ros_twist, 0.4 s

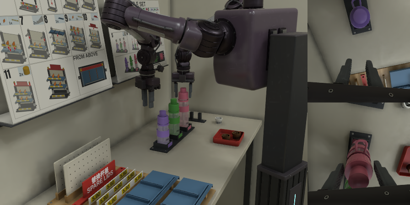R 511 -89 196, 0 0 -100, -79 -61 -1, 61. L 403 223 234, 0 1 -100, -100 -8 0, 28. Base. Camera -659 1030 632, 75 -59 -28, -63 -78 -3

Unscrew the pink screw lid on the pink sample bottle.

right_twist: {linear: {x: -0.001, y: -0.001, z: 0.000}, angular: {x: 0.02, y: 0.00, z: -2.10}}
right_gripper: {position: 0.061}
left_twist: {linear: {x: 0.000, y: 0.000, z: 0.000}, angular: {x: 0.00, y: 0.00, z: 0.00}}
left_gripper: {position: 0.028}
cmd_vel: {linear: {x: 0.000, y: 0.000}, angular: {z: 0.000}}
